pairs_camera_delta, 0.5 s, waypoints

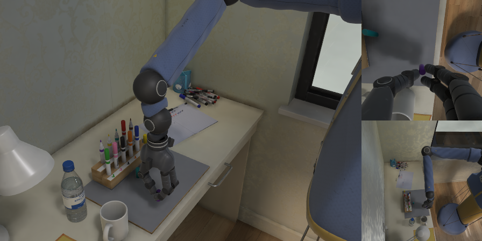R -73 218 1164, -4 84 55, 84 32 -43, 4, tips 0 -15 177, 15 15 178, -15 8 177. Base. Camera 922, 3 -83 -56

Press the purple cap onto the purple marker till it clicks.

position x=-3 y=-6 z=-1 rotation rx=+0.0 ry=-0.1 rz=-0.8 grip=-4 thumb thumb_x=+0 thumb_y=+4 thumb_z=-2 index index_x=+0 index_y=-6 index_z=-2 middle middle_x=+0 middle_y=+0 middle_z=+0 | base forward=+0 left=+0 turn_left=+0.0
